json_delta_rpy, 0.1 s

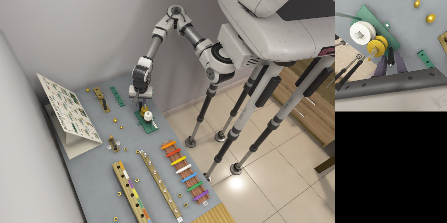R 587 -81 75, 0 0 -100, 96 -29 0, 24. Base. Camera 761 652 1056, -25 -54 -81, -95 29 10

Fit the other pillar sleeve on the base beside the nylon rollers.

{"arm": {"position": {"x": 0.0, "y": 0.0, "z": 11.3}}}
